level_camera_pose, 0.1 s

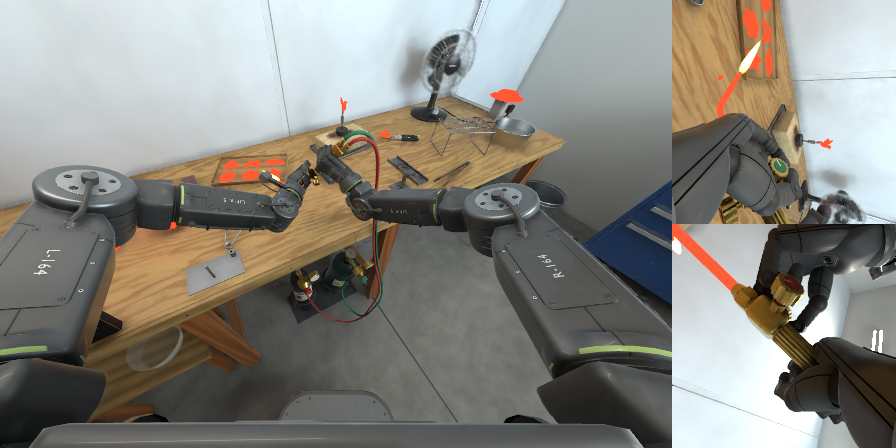R -26 328 572, -9 -32 94, -91 -35 -21, 0, tips 19 54 91, 17 37 54, 5 33 53, -8 31 50, -18 30 46. L -80 367 552, 57 -34 74, 44 -64 -63, 0, tips 17 -32 95, 15 -45 94, 5 -38 52, -8 -34 51, -18 -34 46. Base. Head 0 49. Camera 1357, 0 75 66, 100 0 0
R493582393491468594409465479000t500500500i500500500m500500500r500500500l500500500 L480592388557466574544436437000t500500500i500500500m500500500r500500500l500500500 B500500500 E500500

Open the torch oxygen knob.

R493582393492468594408465480000t501510492i500501498m500501499r500503498l500502497 L480591388557466575544436437000t500480484i504515487m500501508r500500502l501500501
